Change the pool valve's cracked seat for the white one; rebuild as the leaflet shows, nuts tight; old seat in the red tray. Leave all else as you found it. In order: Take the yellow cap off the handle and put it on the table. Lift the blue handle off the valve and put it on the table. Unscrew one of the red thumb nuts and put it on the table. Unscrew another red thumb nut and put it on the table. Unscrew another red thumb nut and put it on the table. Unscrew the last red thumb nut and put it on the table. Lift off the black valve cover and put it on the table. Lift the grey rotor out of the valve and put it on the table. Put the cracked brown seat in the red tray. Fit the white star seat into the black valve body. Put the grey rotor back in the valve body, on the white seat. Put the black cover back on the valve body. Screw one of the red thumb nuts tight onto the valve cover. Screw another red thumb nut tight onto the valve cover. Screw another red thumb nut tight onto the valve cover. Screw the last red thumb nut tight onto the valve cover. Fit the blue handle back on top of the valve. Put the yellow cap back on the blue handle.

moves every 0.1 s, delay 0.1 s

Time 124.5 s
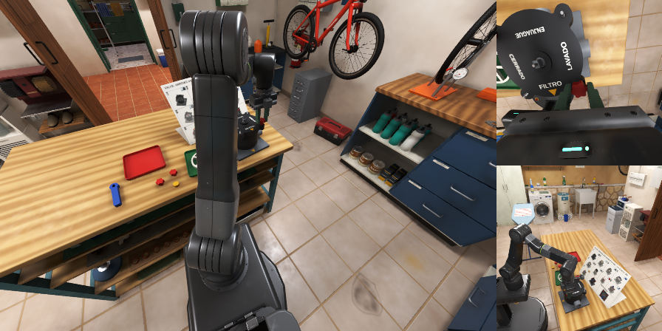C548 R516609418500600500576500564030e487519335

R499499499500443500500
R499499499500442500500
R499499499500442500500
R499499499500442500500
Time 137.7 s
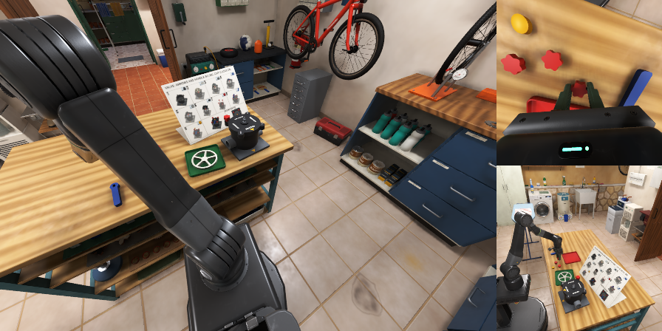C548 R391643358500600500437500423030e437519311

R501500499500501500514
hold
R501499500500500500500
R501499500
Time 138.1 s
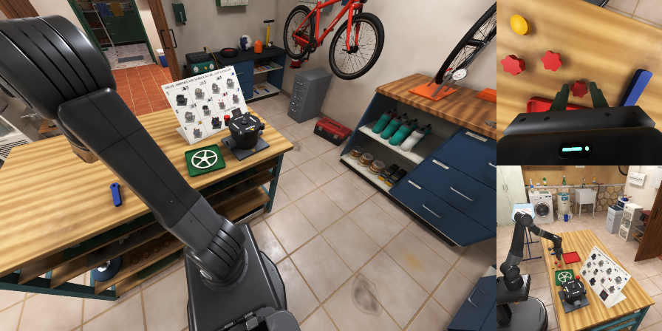C548 R391643358500600500436500423044e437519311

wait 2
R502488500500503500500
R505477503500508500500
R515474511500520500500
R524477518500531500500
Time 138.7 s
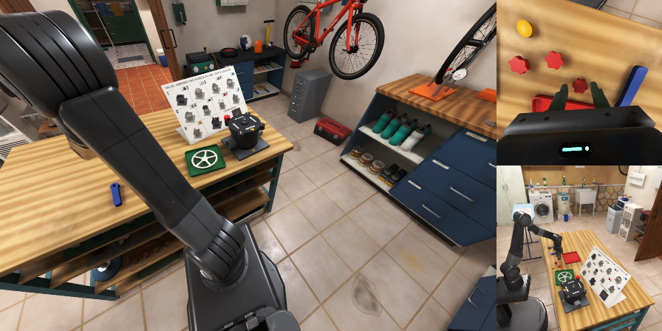C548 R392637359500600500429500429044e442516309

R529479522500537500500
R530481523500538500500
R530482524500537500500
R530483524500537500500
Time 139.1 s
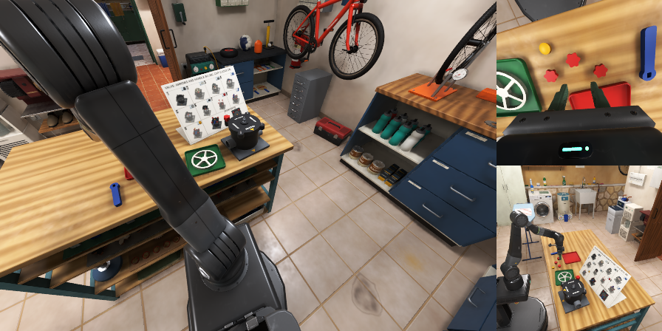C548 R406627370500600500401500484044e450513310

R530484523500537500500
R530483523500537500500
R530483524500537500500
R531485524500537499500
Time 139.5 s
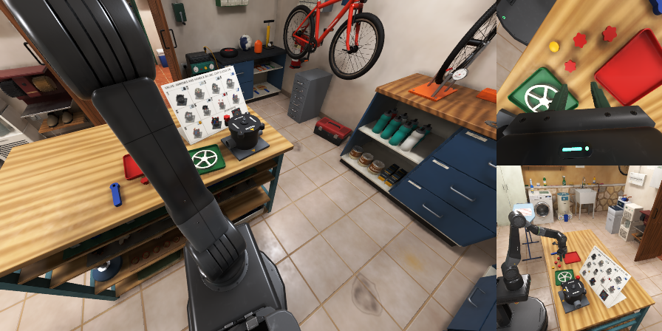C548 R419620380499600500408499539044e457512312

R531485524500537499500
R531485524501537500500
R530485524501538500500
R530485524500538500500
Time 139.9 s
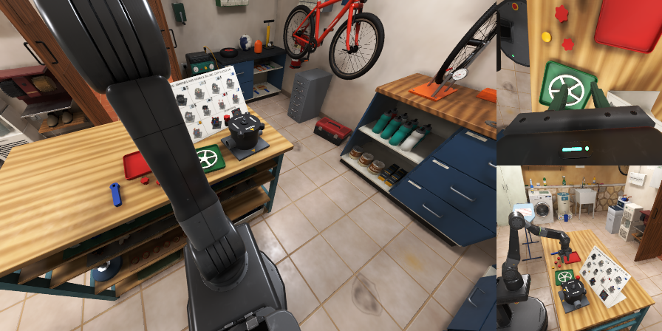C548 R430614390499600500438500579044e461512314

R530486524500537500500
R531486524500537499500
R531486524500537499500
R531487524500537500500
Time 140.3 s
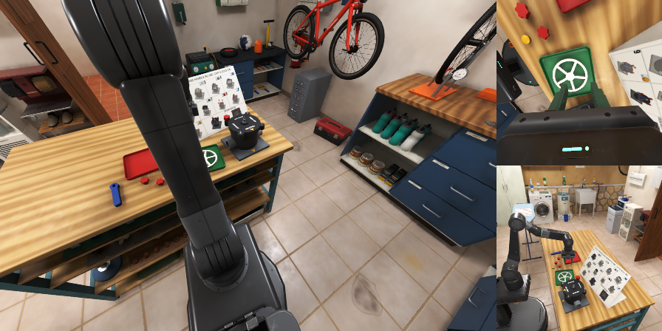C548 R444608401500600500491500600044e464513319

R531487524501537500500
R531487524501537499500
R531488524500537500500
R531488524500537500500
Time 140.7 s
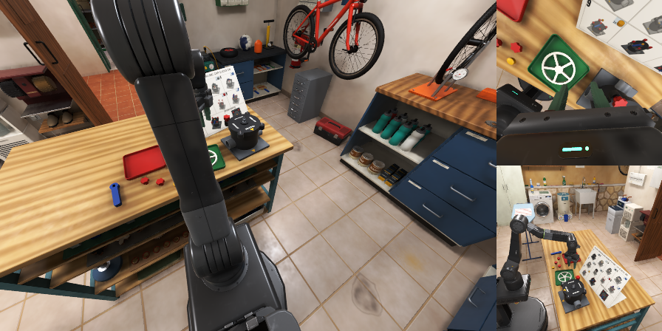C548 R459602413499600500552500586044e468515325

R531489524500537500500
R530491524500537500500
R528495521500534499500
R523499517500528499500
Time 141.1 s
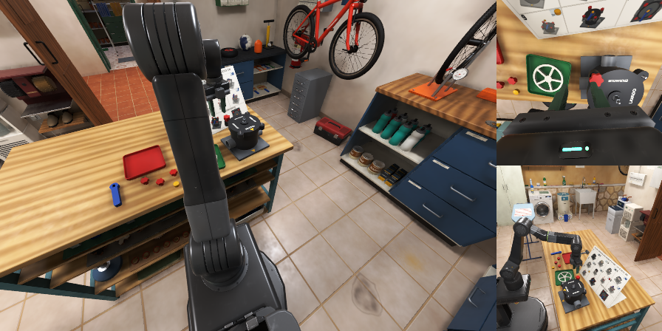C548 R472599423500600500589501546044e471518333

R513501509501516500500
R504500503501505500500
R500499499
hold
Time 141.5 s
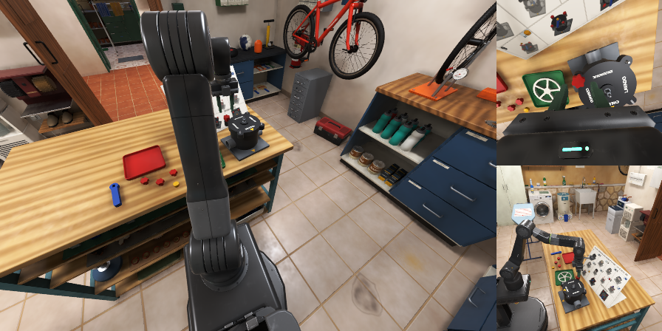C548 R475599426500600500595500533044e472519336

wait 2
R499499498
R498499497
R499499498
hold
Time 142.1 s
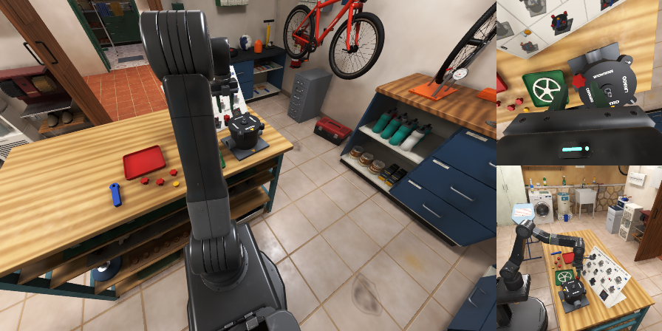C548 R475599426500600500594500533044e472519335

hold
hold
R500512498
R499524498
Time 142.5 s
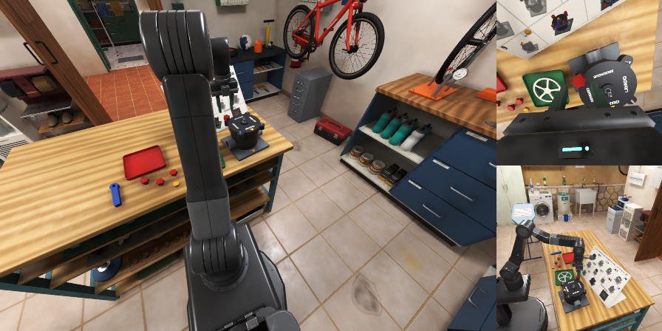C548 R475603425500600500594500533044e472519336

R499525499
R500517499
R501508499
hold
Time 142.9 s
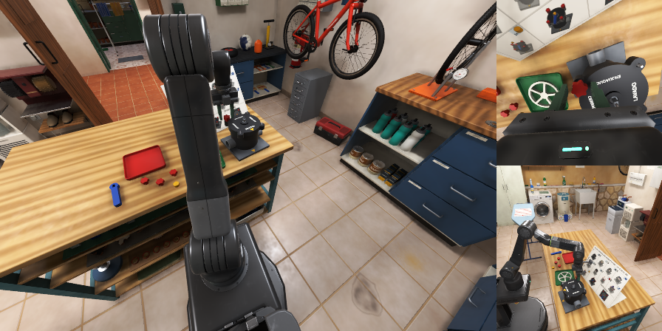C548 R475609426500600500594500533044e472520338

hold
R499499498500500500460
R499499498500500500460
R500499499500500500460
R500499499500500500463
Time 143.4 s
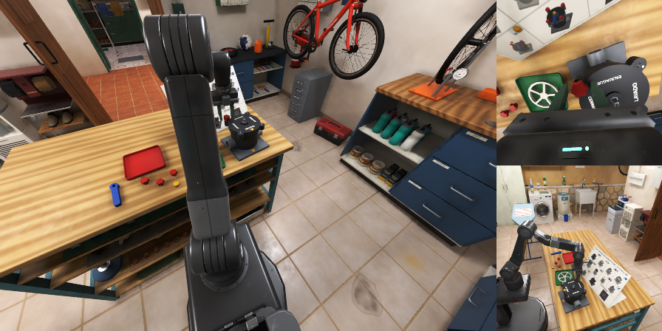C548 R475609425500600500594500533030e472520338

hold
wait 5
R500499499500476500500
R500499499500451500500
R500499499500442500500
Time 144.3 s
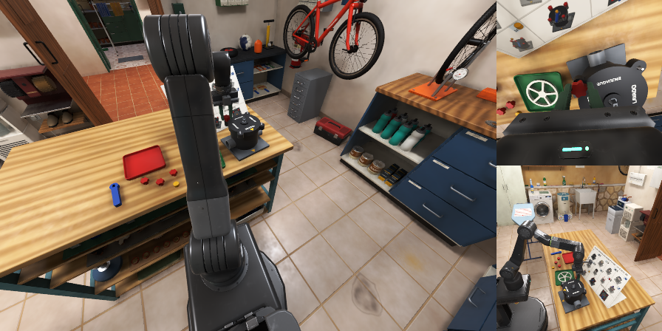C548 R475609425500600500577500564030e472520338

R500499499500442500500
R500499499500443500500
R500499499500443500500
R500499499500442500500
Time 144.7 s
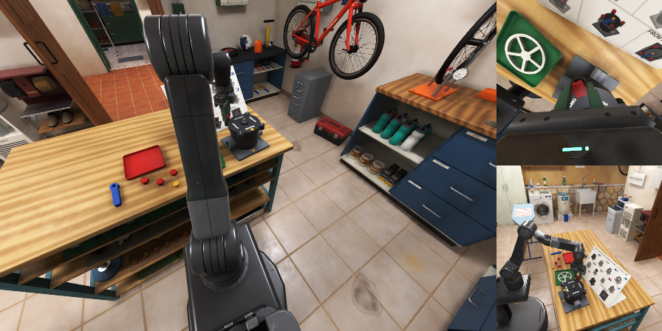C548 R475609425500600500501500600030e472520338

R500499499500442500500
R500499499500442500500
R500499499500442500500
R500499499500442500500
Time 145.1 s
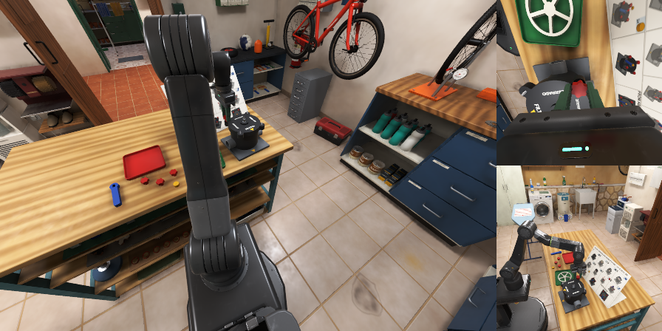C548 R475609425500600500431500573030e472520338

R500499499500442500500
R500499499500442500500
R500499499500442500500
R500499499500442500500
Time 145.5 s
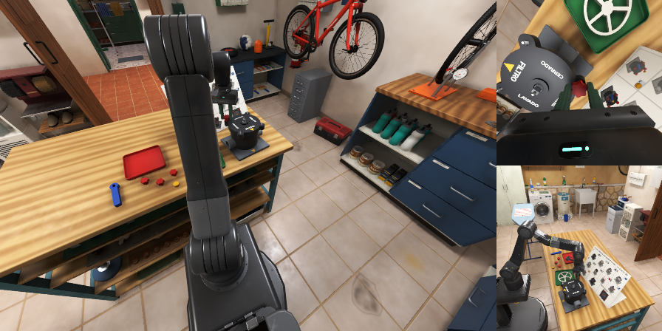C548 R475609425500600500400500494030e471520338

R500499499500443500500
R500499499500443500500
R500499499500442500500
R500499499500442500500
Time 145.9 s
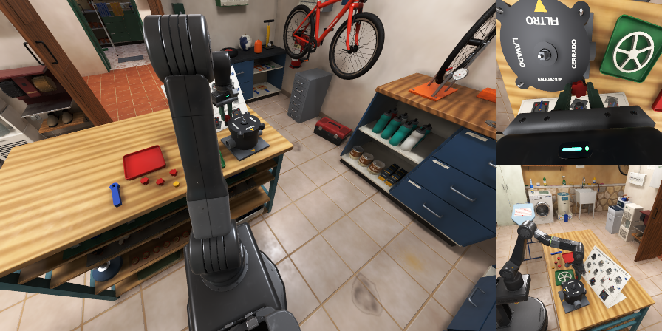C548 R475609425500600500440500420030e471520338

R500499499500442500500
R500499499500442500500
R500499499500442500500
R500499499500442500500
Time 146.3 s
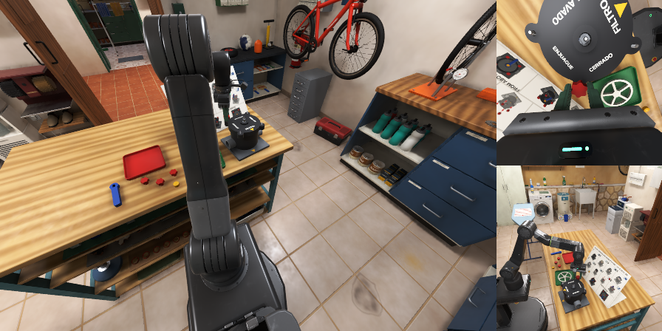C548 R475609425500600500523500403030e472520338

R500499499500446500512
R500499499500467500500
R500499499500488500500
hold
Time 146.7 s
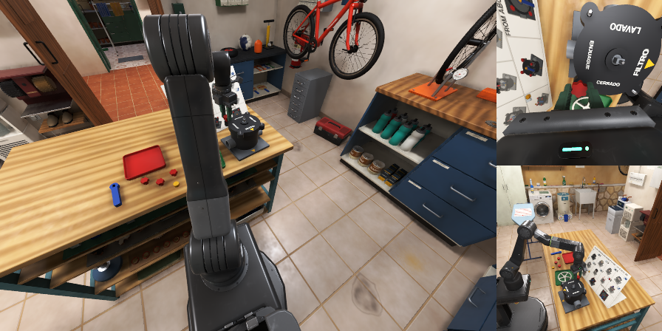C548 R475609425500600500576500435030e472520338

hold
hold
R499499499
hold
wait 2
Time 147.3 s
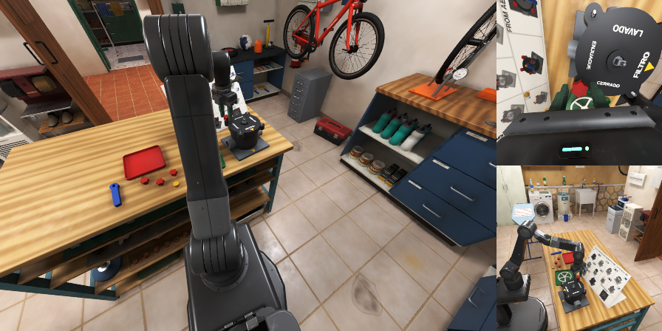C548 R475609425500600500576500435042e471520338

R500499499500524500500
R500499499500548500500
R500499499500556500500
R500499499500556500500
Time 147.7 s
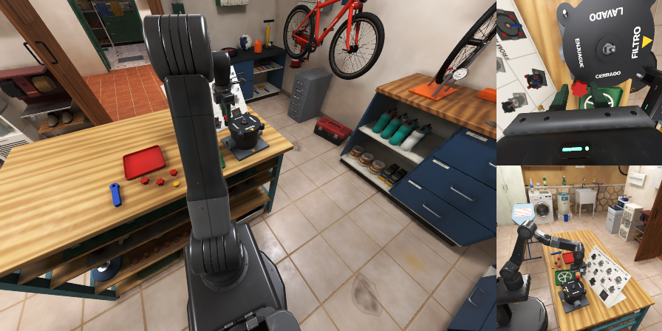C548 R475609426500600500519500402042e471520338

R500500499500557500500
R500500499500557500500
R500499499500557500500
R500499499500557500500
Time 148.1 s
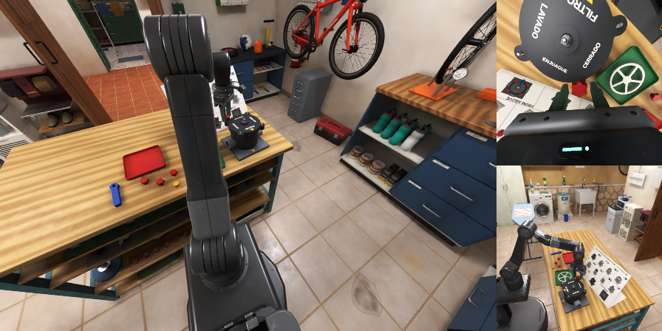C548 R475609426500600500438500421042e471520338

R500499499500556500500
R500499498500556500500
R500499498500557500500
R500499499500557500500
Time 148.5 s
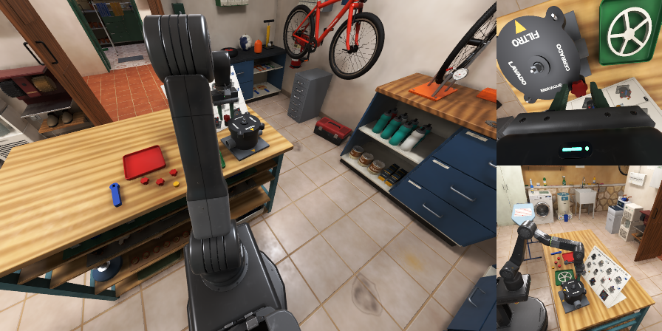C548 R475609425500600500401500484042e471520338

R500499499500557500500
R500500499500557500500
R500499499500556500500
R500499499501556500500
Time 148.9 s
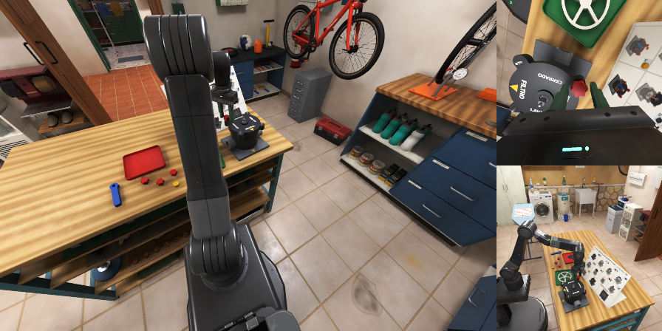C548 R475609425500600500423500564042e471521338

R500499499501557500500
R499499499500557500500
R500499499500557500500
R500500499500556500500
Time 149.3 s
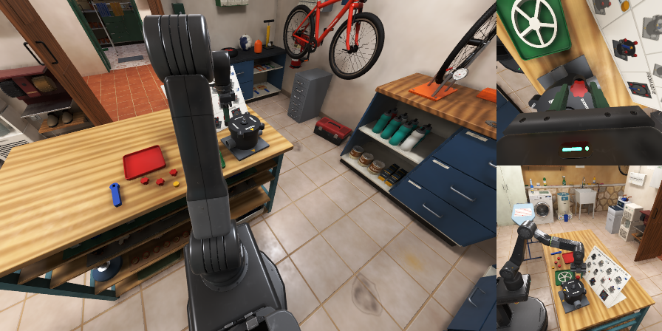C548 R475609426500600500499500600042e471520338

R500499499500556500500
R500499499500553500460
R500499499501533500460
R500500499501512500460
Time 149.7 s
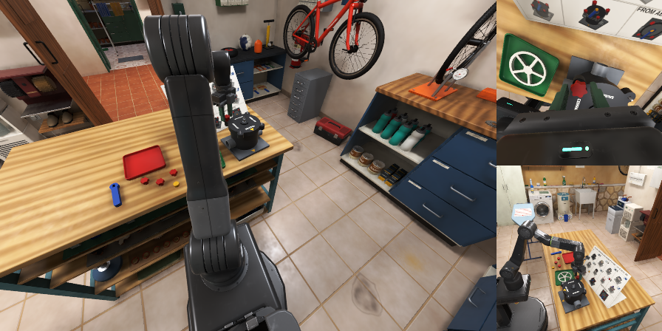C548 R475609426500600500564500577042e472520338

hold
R500499499500500500463
R500499499
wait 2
R500499499500475500500
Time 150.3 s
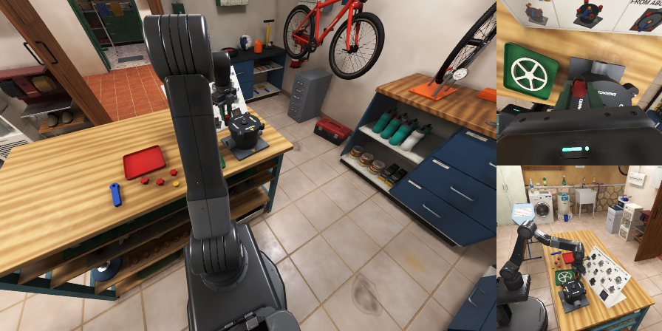C548 R475609425500600500562500579030e472520338

R500499499500451500500
R500499499500443500500
R500499499500443500500
R500499499500442500500
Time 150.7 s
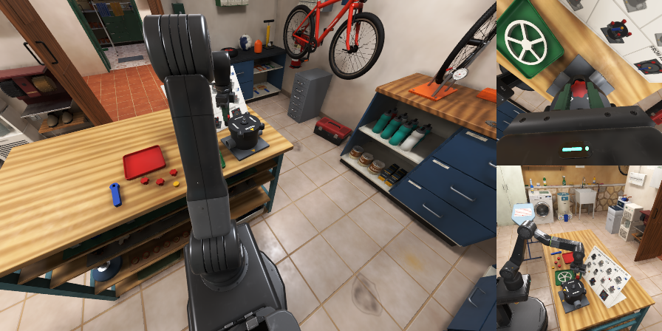C548 R475609425500600500492500600030e472520338

R500499499500442500500
R500499499500442500500
R500499499500442500500
R500499500500442500500
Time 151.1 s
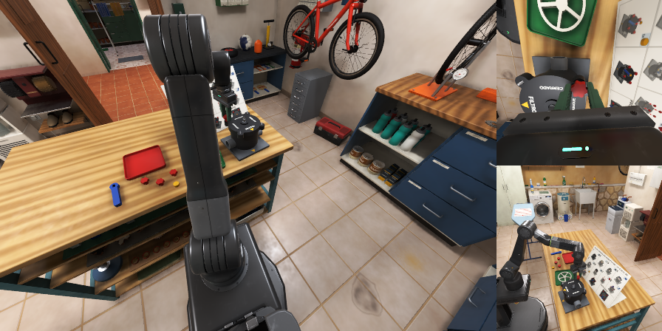C548 R475609425500600500418500558030e472520338

R500499500500442500500
R500499500500443500500
R500499500500443500500
R500499500500442500500
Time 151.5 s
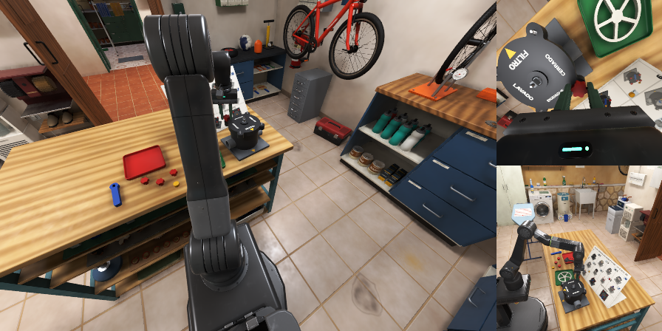C548 R475609425500600500403500475030e472520338

R500499500500442500500
R499499500500442500500
R499499500500442500500
R499499499500442500500
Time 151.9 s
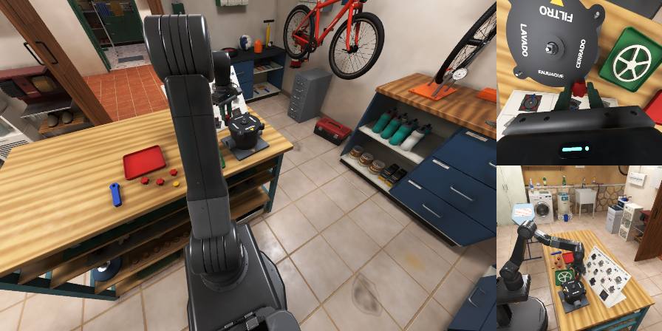C548 R475609425500600500457500410030e471520338

R499499499500442500500
R499499499500442500500
R499499499500442500500
R499499499500442500500
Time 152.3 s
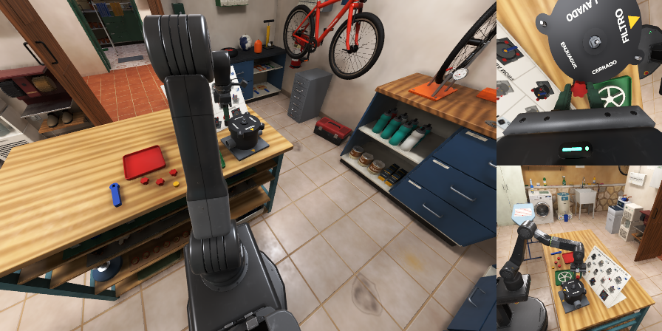C548 R475609425500600500542500409030e471520338

R499499499500442500500
R499499499500442500500
R499499499500446500512
R499499499500467500500
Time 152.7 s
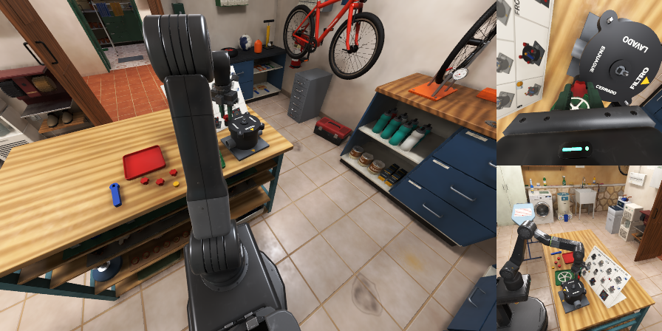C548 R475609426500600500597500477030e471520338

R500499499500488500500
hold
hold
hold
hold
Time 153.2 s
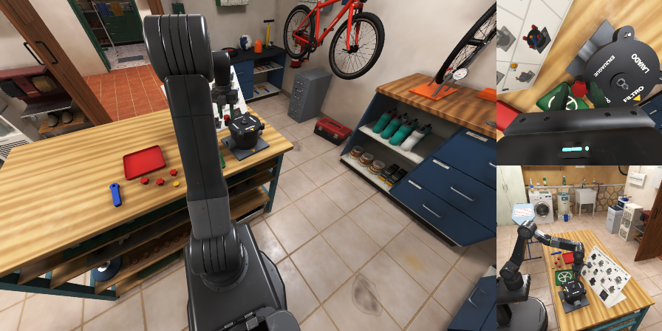C548 R475609426500600500598500482042e471520338

hold
R499499499500525500500
R499499499500549500500
R500499499500557500500
R500499499500557500500
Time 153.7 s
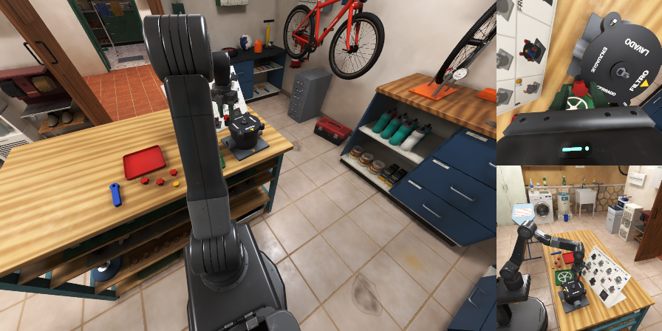C548 R475609426500600500580500439042e471520338

R500499499501558500500
R500499499501558500500
R500499498500558500500
R500500499500558500500
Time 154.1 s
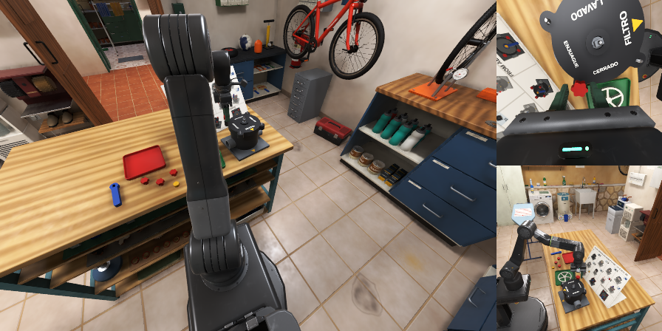C548 R475609425500600500494500400042e471520337

R500500499500557500500
R500499499500557500500
R500499499500558500500
R500499499500558501500
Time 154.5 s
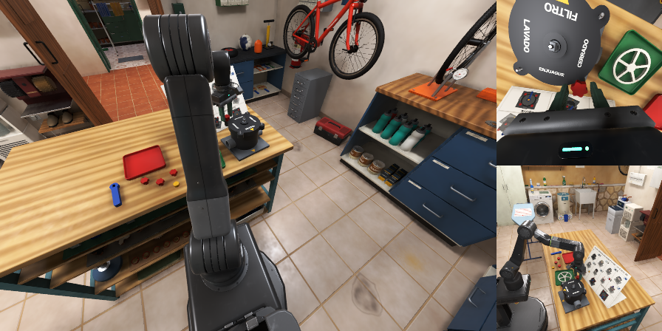C548 R475609426500600500420500440042e471520338

R500499499500558501500
R500499499500558500500
R499499499500557500500
R499499498500557500500
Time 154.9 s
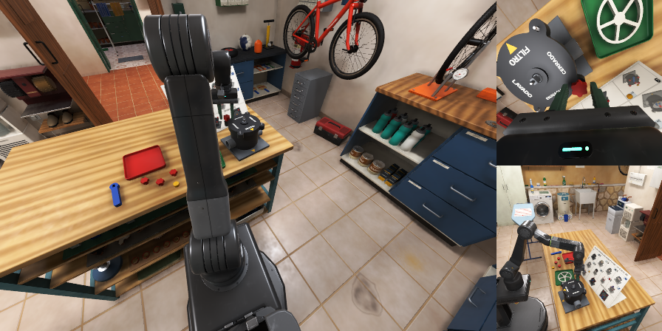C548 R475609426500600500401500513042e471520338

R500499498500558500500
R500499499500558500500
R500500499500558500500
R500500499500558500500
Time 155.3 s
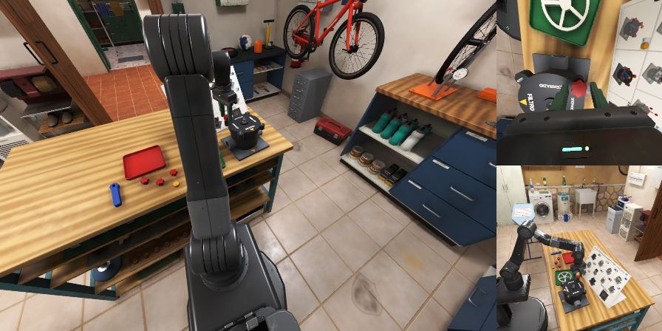C548 R475609425500600500455500589042e471520338

R500499499500558500500
R500499499500557500500
R500499499501557500500
R500499499501554500460
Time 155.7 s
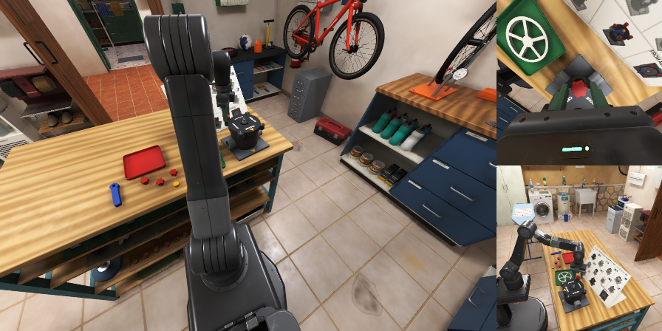C548 R475609425500600500539500592042e472520338

R500499499500534500460
R500499499500512500460
hold
R500499499500500500465
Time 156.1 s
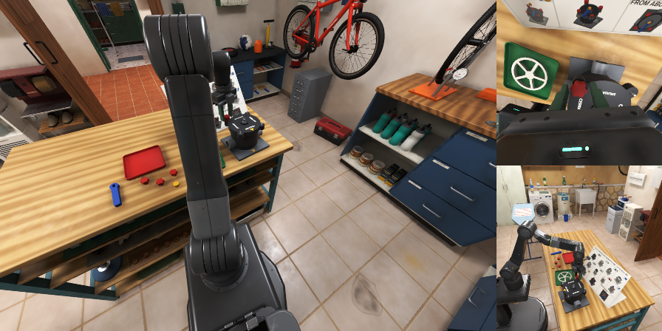C548 R475609425500600500565500576030e472520338

R500499499
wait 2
R500499499500475500500
R500499499500451500500
R500499499500443500500
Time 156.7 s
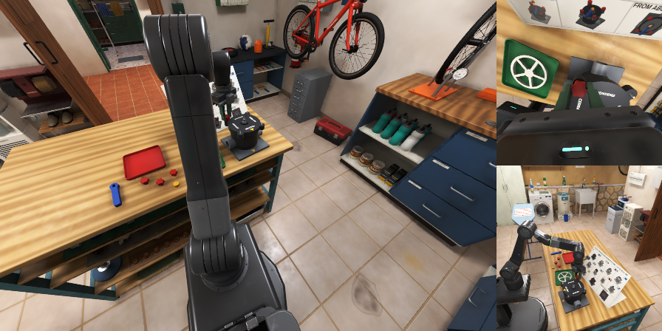C548 R475609425500600500544500590030e472520338

R500499499500443500500
R500499499500442500500
R500499499500442500500
R500499499500442500500
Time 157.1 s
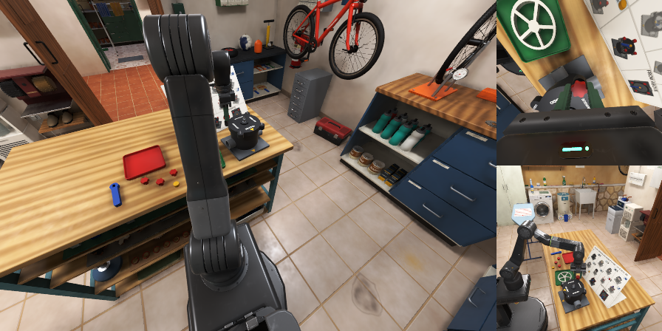C548 R475609425500600500460500592030e472520338

R500499500500442500500
R500499500500442500500
R500499500500442500500
R500499500500443500500
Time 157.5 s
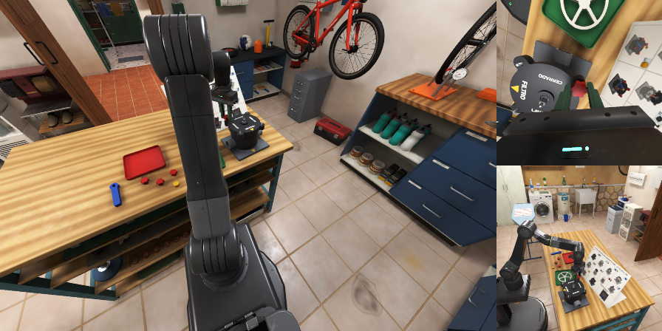C548 R475609425500600500402500518030e471520338

R500499500500443500500
R500499500500442500500
R500499500500442500500
R499499500500442500500
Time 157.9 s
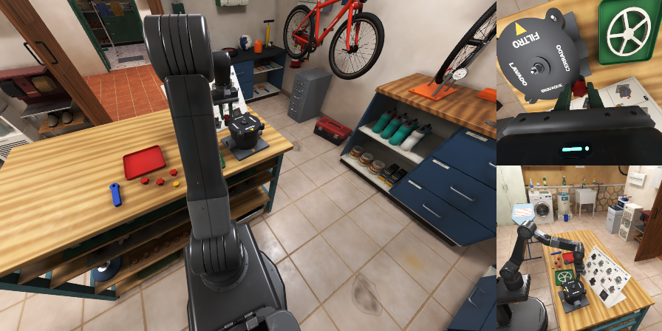C548 R475609425500600500416500445030e472520338

R499499500501442500500
R499499500501442500500
R499499500500442500500
R499499499501442500500
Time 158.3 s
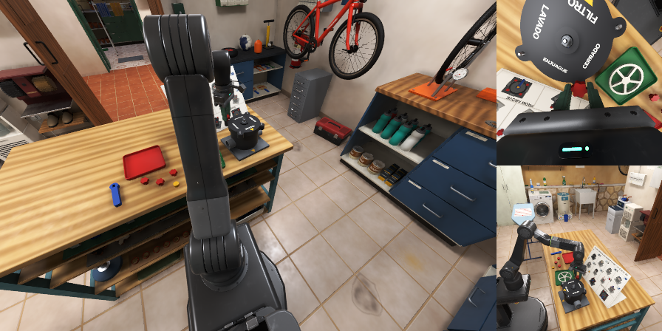C548 R475609426500600500499500400030e471520338

R499499499501442500500
R499499499500442500500
R499499499500442500500
R499499499500443501500
